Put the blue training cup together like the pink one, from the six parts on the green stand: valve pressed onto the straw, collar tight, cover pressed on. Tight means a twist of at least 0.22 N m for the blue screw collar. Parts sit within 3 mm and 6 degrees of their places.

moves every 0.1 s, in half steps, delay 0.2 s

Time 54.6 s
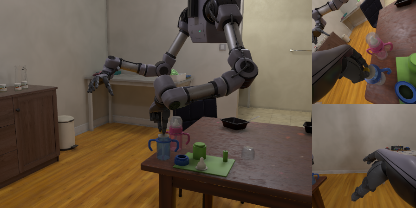C511 R431562645531568433436463432096t515488623i526605624m505606625r484606622l460602603e510539705 L508589554501600501518501402008t515465624i522440625m505444624r488456555l472460550e585529542

L502504502
L500506502t504472488i498519492m500512494
L500508502t504468485i498521491m500513493
L500510500t505465482i498523489m500515491
L502512502t505463481i498524489m500516491
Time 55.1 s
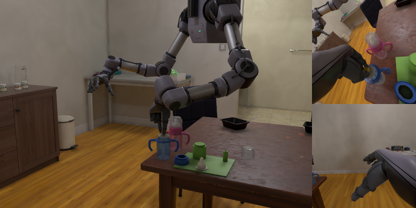C511 R431562645531568433436463432096t515488623i526605624m505606625r484606622l460602603e510539705 L509589554501600501518501402008t515465624i522440625m505444624r488456555l472460550e585529542

L502514502
L502514502t506464481i498524489m500514493
L502514502
Lt508465482i498525488m500510495
L505510503
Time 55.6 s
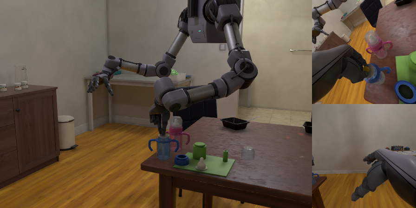C511 R431562645531568433436463432096t515488623i526605624m505606625r484606622l460602603e510539705 L508591554501600501518501402004t513464623i522440625m505448622r488456555l472460550e584530543

L505510503
hold
hold
L502502502t505481493i499513495m500505498
L502496502t501500500i500501500m500501500
L502496500t500501500i500499500m500499500
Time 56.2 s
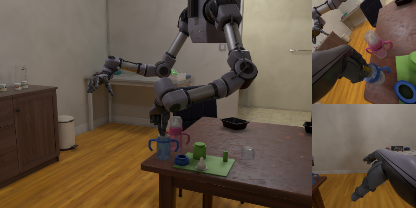C511 R431562645531568433436463432096t515488623i526605624m505606625r484606622l460602603e510539705 L509591554501600501518501402005t513464623i522440625m505448623r488456555l472460550e584530543

L500496500
Lt499499499m500499499
L500494500t499500500i500499500m500499500
L500486500t500504499i500496499m500494500
L500478500t501509500i501491499m500486501r500502504l500501504
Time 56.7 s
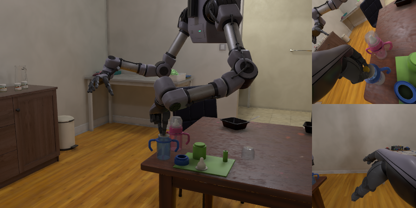C511 R431562646531568433436463432096t515488623i526605624m505606625r484606622l460602603e510539705 L509590554501600501518501402009t513467623i522438626m505446623r488456555l472460550e585530542

L500476500t502509501m500486502r500503506
L500480500t502506501i500496500r500501506l500501504
L500488500r500501506l500501504
Lr500501505l500501504
Ll500501504
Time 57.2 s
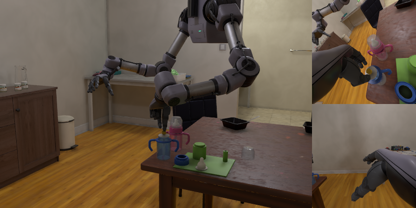C511 R431562645531568433436463432096t515488623i526605624m505606625r484606622l460602603e510539705 L509585554501600501518501402030t515476624i523430625m505431625r489459562l473461555e585527540

hold
hold
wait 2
L499500522
L497500543
L498506537
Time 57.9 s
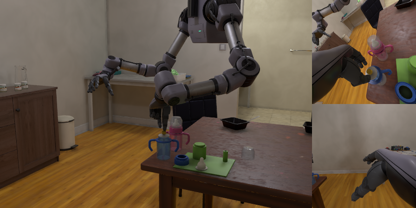C511 R431562645531568433436463432096t515488623i526605624m505606625r484606622l460602603e510539705 L509585555501600501518501402030t515476624i523430625m505431625r489460566l473462559e586528541

L500510512
L502512500
L502512500
L500514502
L502518502
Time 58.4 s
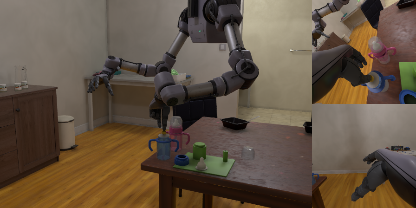C511 R431562645531568433436463432096t515488623i526605624m505606625r484606622l460602603e510539705 L508587560501600501518501402031t515476624i523430625m505431625r489460566l473462559e586530543

L503520504502500500500
L503522504t500498501
hold
Lt499497501
hold
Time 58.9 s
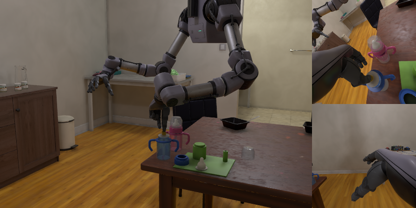C511 R431562645531568433436463432096t515488623i526605624m505606625r484606622l460602603e510539705 L508587559501600500518500402031t516477624i523430625m505431625r489460566l473462559e585531544

hold
L505520507
Lt498497501
L503522508
Lt499497500
L503520506
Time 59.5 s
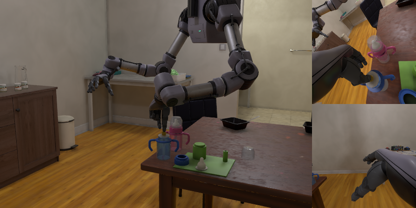C511 R431562645531568433436463432096t515488623i526605624m505606625r484606622l460602603e510539705 L508588560501600500518499402030t515476625i523430625m505431625r489460566l473462559e586531544

hold
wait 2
L500510502
L500498500t499497499
L499484496501504506500
L496468490498508514500
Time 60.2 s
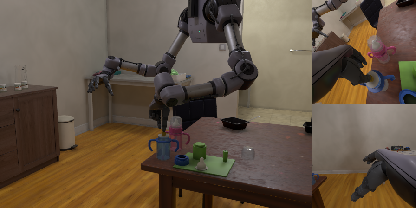C511 R431562645531568433436463432096t515488623i526605624m505606625r484606622l460602603e510539705 L508588560501600500518500402029t514475625i523430625m505431625r489460566l473462559e585531544

L495460483497510523500t501502500
L495462479498512529500t501504501i500498501m500498501
L494462477499514533500t501508501i500495501m500494501
L492464475499516533500t500509500i501492500m500492500
L494466477499514531500
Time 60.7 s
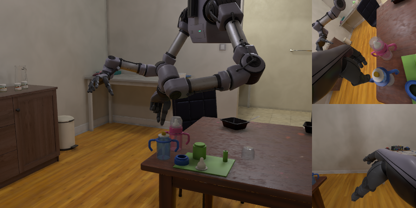C511 R431562645531568433436463432096t515488623i526605624m505606625r484606622l460602603e510539705 L506578556480598499509500400034t515477625i523428626m505429626r489460566l473462559e591522536

L495470481498512527500
L498482488499508516500i500499500
Lm500499500
L498500500
hold
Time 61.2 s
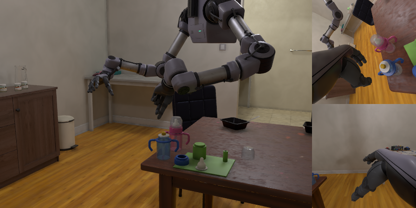C511 R431562645531568433436463432096t515488623i526605624m505606625r484606622l460602603e510539705 L504572552462593500499500400046t515484624i523422625m505423625r489460566l473462559e596513529

hold
hold
L500502500
L502502500
hold
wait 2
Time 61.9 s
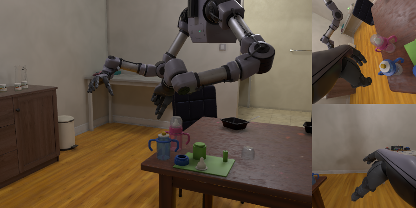C511 R431562645531568433436463432096t515488623i526605624m505606625r484606622l460602603e510539705 L505572552462593500500500400047t515484624i523422625m505422625r489460566l473462559e596514530

B500500503
B500500512
B500499524
B500499537
B500499549
B500499560
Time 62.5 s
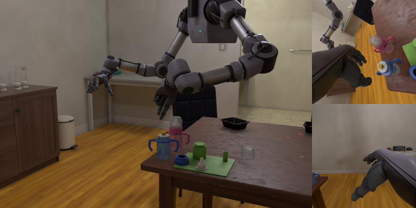C511 R432562639534568435440463430096t515488623i526605624m505606625r484606622l460602603e507539702 L509572549463593498504500400047t515484624i523422625m505422625r489460566l473462559e603514531

B500499568
B500499575
B500498579
B500498580
B500499577
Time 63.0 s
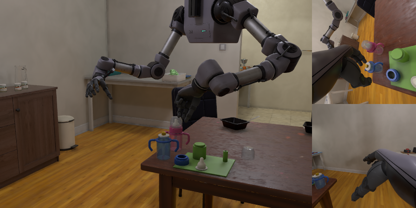C511 R440562603550568446461463416096t515488623i526605624m505606625r484606622l460602603e497539684 L539572536464593489531500405047t515484624i523422625m505422625r489460566l473462559e633513544

B500499576
B500499569
B500499560
B500499552
B500499541
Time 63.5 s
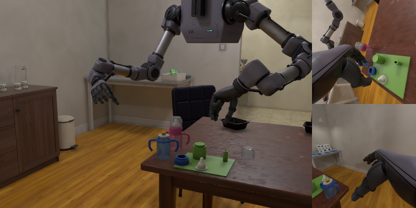C511 R456562573562568460482463409096t515488623i526605624m505606625r484606622l460602603e491539664 L568572532468593480553500415047t515484624i523422625m505422625r489460566l473462559e659513564

B500499529
B500500515
hold
hold
hold
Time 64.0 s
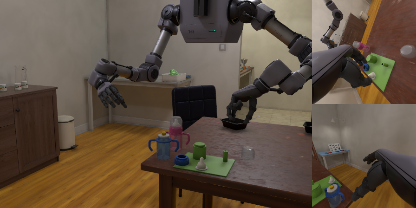C511 R466562561566568467492463407096t515488623i526605624m505606625r484606622l460602603e490539657 L582572533470593477562500421047t515484624i523422625m505422625r489460566l473462559e667514572

hold
hold
L486512497499500502500
L470526492500500504500
L451540489501500507500
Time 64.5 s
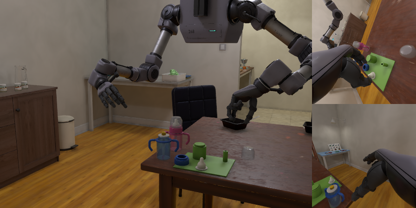C511 R466562561566568467492463408096t515488623i526605624m505606625r484606622l460602603e490539657 L581572533470593477562500421047t515484624i523422625m505422625r489460566l473462559e665515573

L439550486501500507500
L431556484501500507500
L427558482500500509500
L429558483500498509500
L431558484500498509500
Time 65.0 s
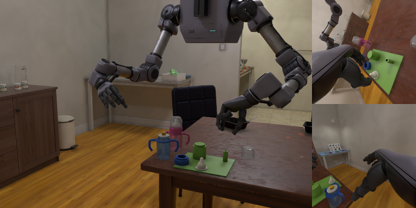C511 R466562561566568467492463407096t515488623i526605624m505606625r484606622l460602603e490539657 L566584529464591477561505421047t515484624i523422625m505422625r489460566l473462559e645533577

L434556483498500508500
L438552483498500508500
L450540488
L467528493500498504500
L483514497
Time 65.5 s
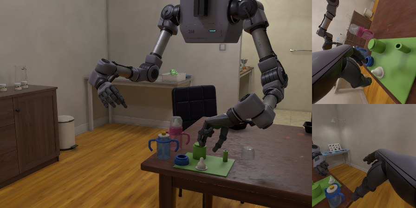C511 R465562561566568467492463408096t515488623i526605624m505606625r484606622l460602603e490539657 L547600525457587477561509421047t515484624i523422625m505422625r489460566l473462559e624540576

L496504500500500500500
hold
hold
hold
hold
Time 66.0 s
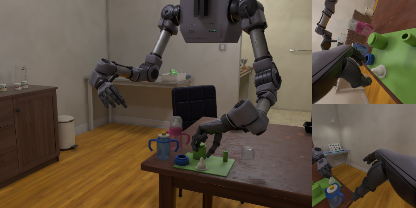C511 R466562561566568467492463408096t515488623i526605624m505606625r484606622l460602603e490539657 L545601524456587477561510422047t515484624i523422625m505422625r489460566l473462559e621541576

hold
L503526499
L503550499
L500558500
L498550499t500498500i500501500m500501500
L500534500t500495500i500505500m500505500
L500516500t500492500i499508500m500508500
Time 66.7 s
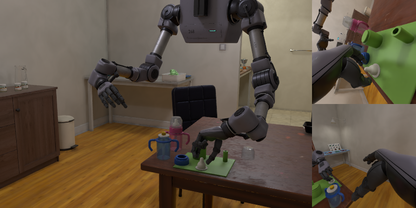C511 R466562561566568467492463407096t515488623i526605624m505606625r484606622l460602603e490539657 L545611524456587477561510422047t515484624i523422625m505422625r489460566l473462559e616541575

Lt500490500i499510500m500510500
hold
Lt501497500i500502500m500502500r500500499l500500499
Lt501495499i500502499m500501499r500500497l500500497
hold
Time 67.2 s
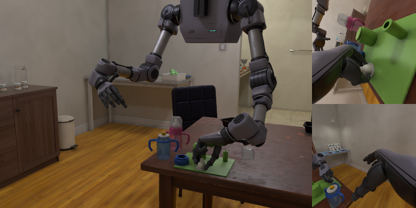C511 R466562561566568467492463408096t515488623i526605624m505606625r484606622l460602603e490539657 L545614524456587477561510422028t515475624i522431626m505433625r489460566l473462559e615541574

Lt500493498i500506499m500503499r500500497
Lt500495499r500500497l500500498
Ll500500498
L500498500t501495499r500500497l500500498
L500480500l500499498
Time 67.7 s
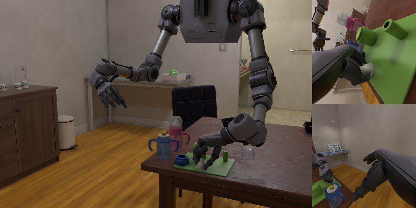C511 R466562561566568467492463408096t515488623i526605624m505606625r484606622l460602603e490539657 L545614524456587477561510422025t515473624i522431626m505435624r489460561l473462556e615541574

L498460503r500499498l500499498
L490438510
L475424520
L457426535r500499499l500499499
L441434547
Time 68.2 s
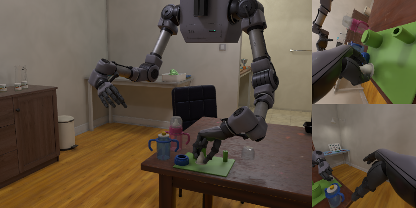C511 R466562561566568467492463408096t515488623i526605624m505606625r484606622l460602603e490539657 L544604526457587477561510422025t515473624i522431626m505435624r488459558l473461553e620542577

L432444556
L427452560
L427460560
L424462561
L425464559
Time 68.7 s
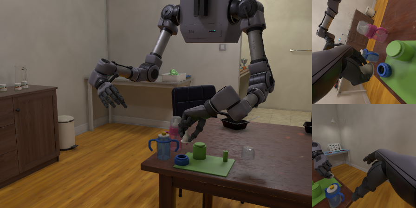C511 R466562561566568467492463407096t515488623i526605624m505606625r484606622l460602603e490539657 L528589539457587477562510422025t515473624i522431626m505435624r488458557l472460552e614545586

L428470558
L448490544
L464506530
L486512513
hold
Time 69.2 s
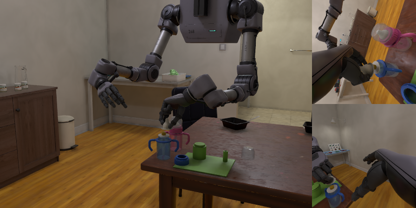C511 R465562561566568467492463407096t515488623i526605624m505606625r484606622l460602603e490539657 L511582553456587477561510422025t515473624i522431626m505435624r488458557l472460552e602548595

hold
L500500500
hold
hold
hold
L500512500
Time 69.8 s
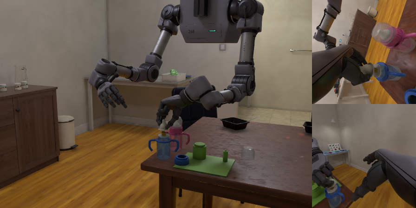C511 R466562561566568467492463408096t515488623i526605624m505606625r484606622l460602603e490539657 L509584554456587477561510422025t515473624i522431626m505435624r488458557l472460552e601548596

L500524500
L500528500
L500522500
L500514500
L500508500
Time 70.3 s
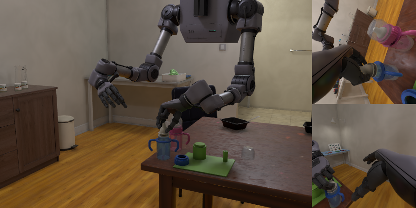C511 R466562561566568467492463407096t515488623i526605624m505606625r484606622l460602603e490539657 L509589554456587477561510422025t515473624i522431626m505435624r488458557l472460552e601548596

hold
hold
hold
L499500502500496500500t500497499i500503499
L499500502500494500500t501500500i500501500
Lt500501500i500499500m500499500
